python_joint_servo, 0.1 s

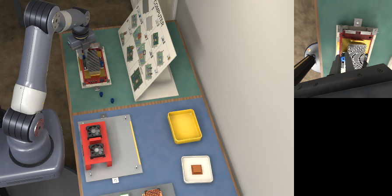R joints -60 44 81 0 55 -51, 304 425 878, 0 0 -100, 93 36 0, 13. Torso joints 484. Base. Camera 236 -845 2269, 17 57 -80, 98 -21 6
arm.servo_j([-1.051, 0.771, 1.417, -0.005, 0.951, -0.884])
arm.gripper.move(0.013)
torso.move(0.484)
base.move(0.000, 0.000, 0.000)

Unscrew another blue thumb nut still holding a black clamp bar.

arm.servo_j([-1.052, 0.770, 1.422, 0.003, 0.953, -1.403])
arm.gripper.move(0.011)
